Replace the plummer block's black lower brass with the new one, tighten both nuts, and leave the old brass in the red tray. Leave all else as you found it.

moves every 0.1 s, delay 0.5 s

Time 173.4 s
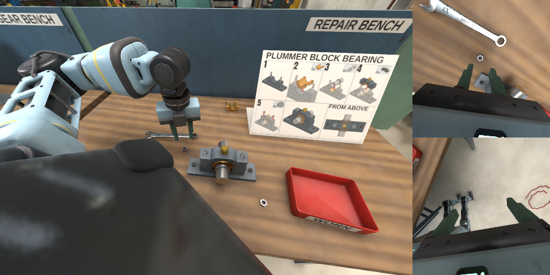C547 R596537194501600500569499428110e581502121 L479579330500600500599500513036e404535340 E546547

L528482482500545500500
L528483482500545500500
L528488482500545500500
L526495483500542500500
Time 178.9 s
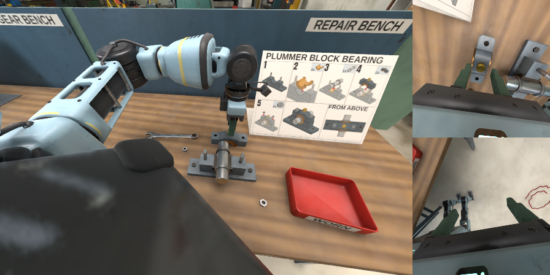C547 R596538194501600500569499428110e581502121 L519581342500600500492500400044e443532350 E546547

L489494465499455500500
L489497465499455501500
L490501466499455500500
L493514476500466500500
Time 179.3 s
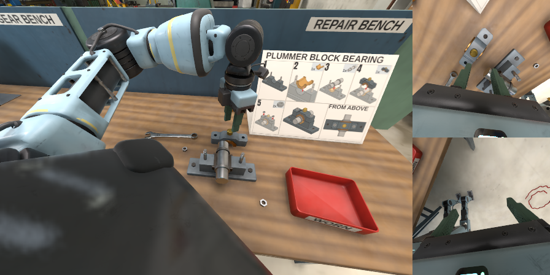C547 R596537194501600500569499428110e580502121 L516570333500600500541500409044e441524349 E546547

L497529489500481500500e503507502
L499534497499492500500e503511502
L499530499
L500521500
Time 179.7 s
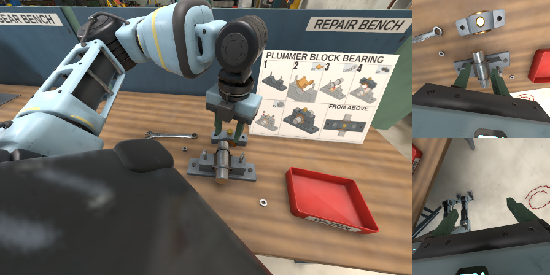C547 R596537194501600500569499428110e580502121 L511567317500600500590500456044e441520348 E546547

L500513500500500500460
L500506500500500500460
L500503500500500500463
hold
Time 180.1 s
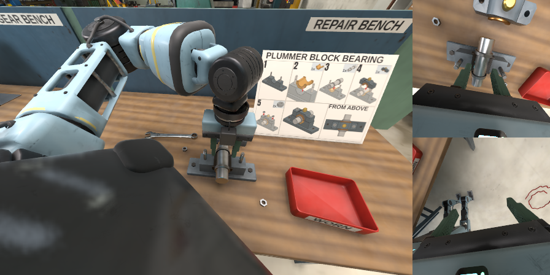C547 R596537194501600500569499428110e580502121 L510578310500600500599500489044e443522348 E546547

hold
hold
hold
L500496500
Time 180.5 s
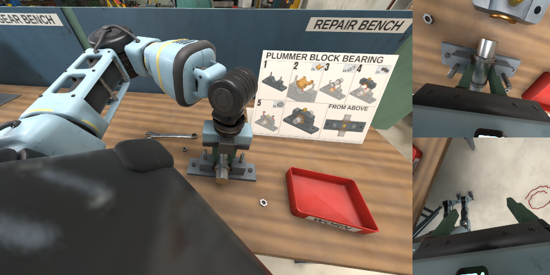C547 R596537194501600500569499428110e581502121 L510584310500600500599500489034e443525349 E546547

L500488500
L500477500
L500470500
L501460500e498480495
L501455500e498478494
L501450500e499477493
L503452501500503500500
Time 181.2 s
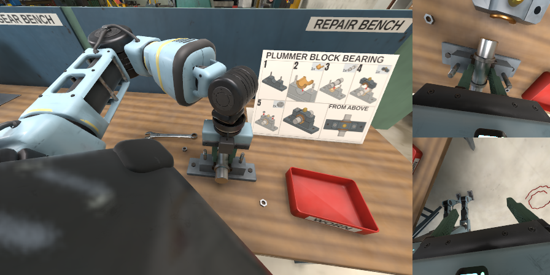C547 R596537194501600500569499428110e580502121 L509583310500600500599500489034e443524349 E546547

L516467505501515500500
L530488509501528500500
L540506513500534500500
L543517514500535500500e534512500
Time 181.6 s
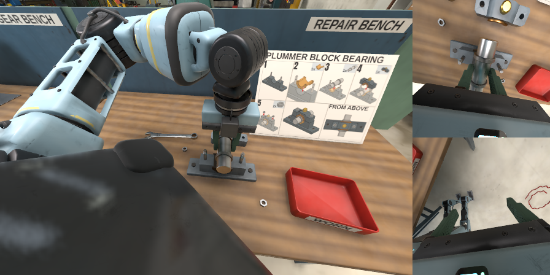C547 R596537194501600500569499428110e580502121 L509567310500600500599500489034e442517347 E546547

L543521514500535500500e534512498
L543520513500534499500e533514497
L543520514500535499500e534514495
L543522514501535500500e534515493
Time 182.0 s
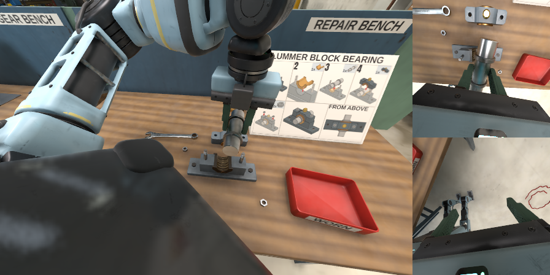C547 R596537194501600500569499428110e581502121 L516554313500600500594500467034e449513346 E546547

L539527512501534500500e530518493
L532532509500534499500e525519494
L520533506500531499500e517519496
L509533503501526500500e508519499
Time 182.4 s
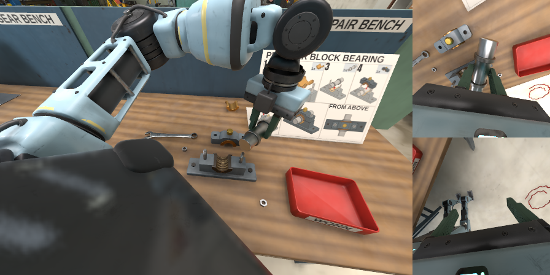C547 R596537194501600500569499428110e580502121 L535563319500600500565500424034e464519345 E546547

L503528501500517500500e504514500
L501520500500508500500e500511501
L500512500e499507501
L499510499500501500510e500502500
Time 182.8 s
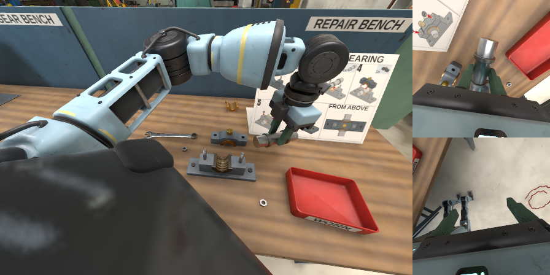C547 R596537194501600500569499428110e580502121 L551577324500600499517500401034e477527342 E546547

Le499498500
hold
hold
hold
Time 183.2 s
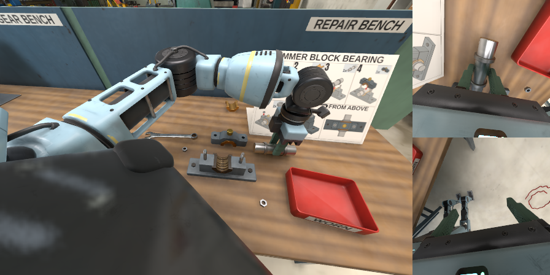C547 R596537194501600500569499428110e580502121 L554590325500600500490500401034e479534342 E546547

hold
L500501500
hold
hold
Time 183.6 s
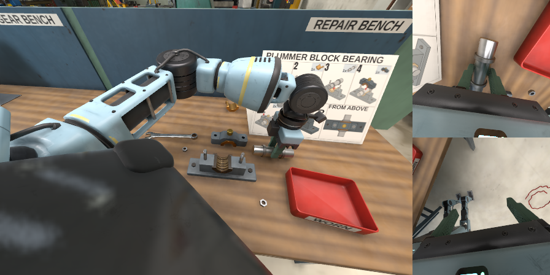C547 R596537194501600500569499428110e581502121 L554593325500600500489500401034e480535342 E546547

hold
L500491500
L500482500
L500472500
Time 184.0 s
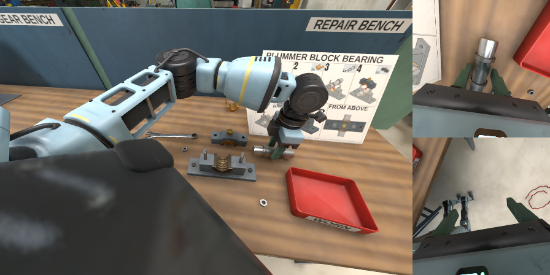C547 R596537194501600500569499428110e581502121 L554593325500600500489500401044e480535342 E546547

L499466500500500500521
L498459500
L494455499e495477498
L482459494e487476501
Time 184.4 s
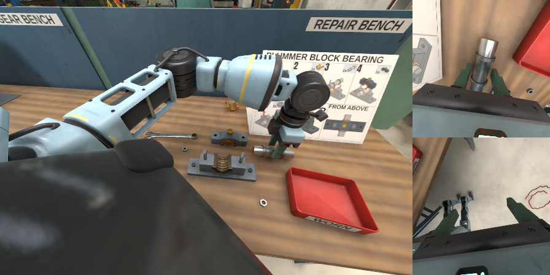C547 R596537194501600500569499428110e581502121 L554590325500600500489500401044e480534342 E546547

L469468490
L460479487
L455487485
L452491484
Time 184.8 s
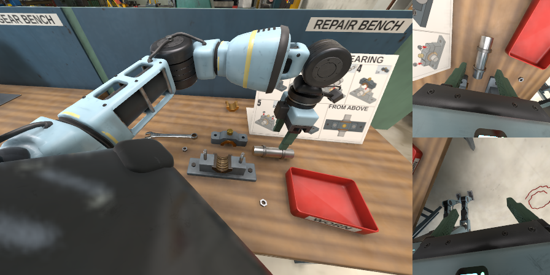C547 R596537194501600500569499428110e580502121 L553574325500600500489500401065e479528342 E546547

L452491484
L452491484e463495505
L454495485e464495503
L463511488
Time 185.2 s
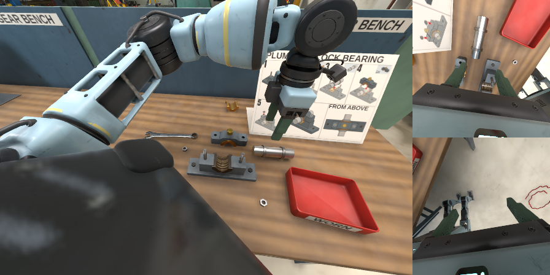C547 R596537194501600500569500428110e580502121 L539561320500600500489500401065e470520344 E546547

L476529492
L488542496
L497547499
L499544499
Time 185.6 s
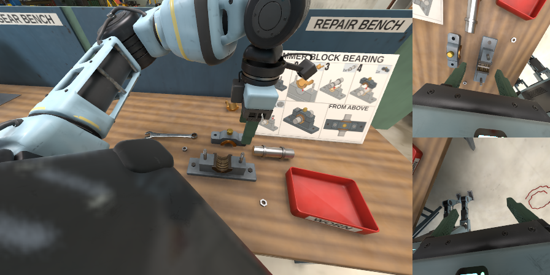C547 R596537194501600500569500428110e580502121 L518557313501600500489501401065e453518347 E546547

L500538499e499515503
L500531500
L500524500
L500516500
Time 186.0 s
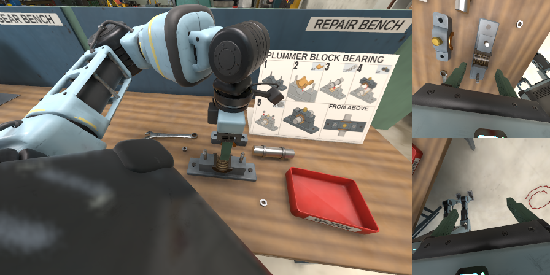C547 R596537194501600500569500428110e580502121 L509571310500600500489500401065e444524349 E546547

L500509500
hold
L500501500
L500500500500500500460
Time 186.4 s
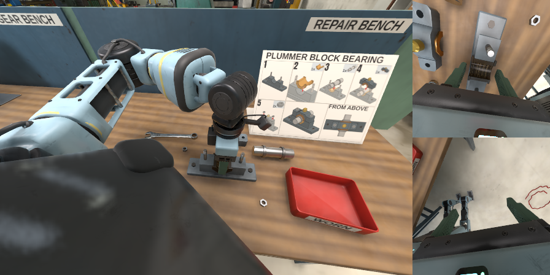C547 R596537194501600500569499428110e580502121 L510587310500600500489500401065e444532350 E546547

L500500500499500500460
L500500500500500500460
L500500500500500500460
L500500500500500500490
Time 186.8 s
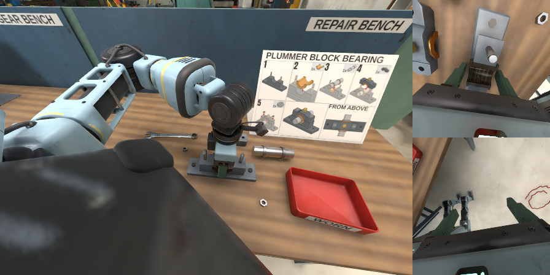C547 R596537194501600500569499428110e581502121 L510591310500600500489500401065e444534350 E546547

L500500500500500500490
L500500500500500500490
hold
hold
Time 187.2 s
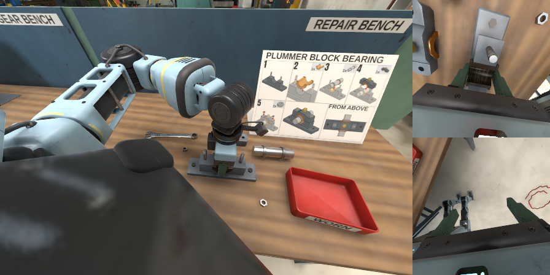C547 R596537194501600500569499428110e581502121 L510591310500600500489500401051e444534350 E546547

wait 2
L500493500
L500485500
L500477500
L500471500
L501465500
L501459500500499500500e502478496
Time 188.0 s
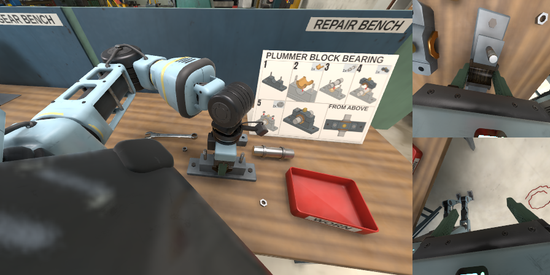C547 R596537194501600500569499428110e580502121 L509590310500600500489500401051e444534350 E546547

L501454500500498500500e501474495
L503454499500495500500
L518472494500486500500
L535493488501477500500
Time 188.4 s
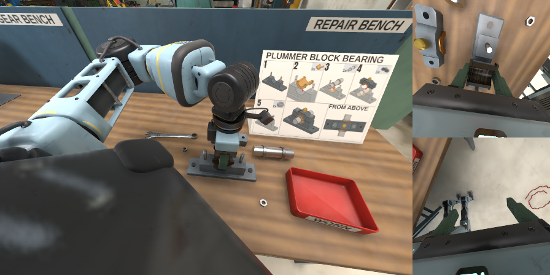C547 R596537194501600500569499428110e580502121 L509580310500600500489500401051e444530350 E546547

L544509485501474501500
L546515484500474500500
L545518485500473499500e543498488
L544518485500473499500e543499485
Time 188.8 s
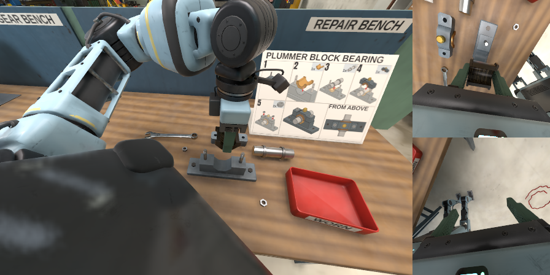C547 R596537194501600500569499428110e581502121 L511561310501600500496500400051e445520348 E546547

L545517484500473499500e542500483
L546518484500473499500e541502481
L546518485500473499500e541504478
L545518485500473499500
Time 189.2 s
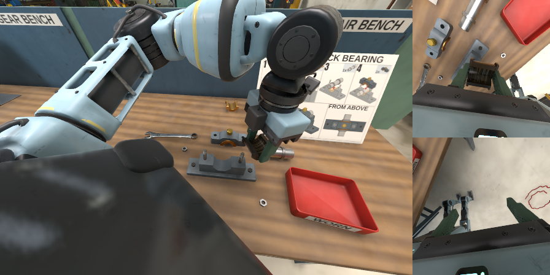C547 R596537194501600500569499428110e580502121 L530565303499600500535500406051e463517345 E546547

L543517485501475499500
L541515486501476499500
L536513488500479499500
L529511491500483499500
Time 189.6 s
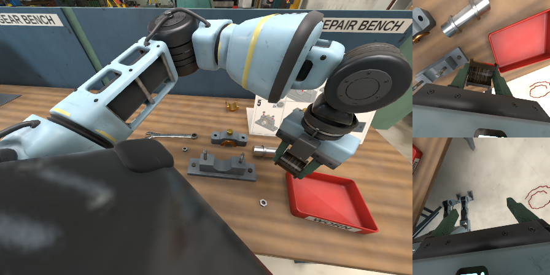C547 R596537194501600500569499428110e580502121 L550573296499600500570500428051e482517337 E546547

L521508494500489499500
L515506496500494499500
L508503497500497499500
L503501499e503496496
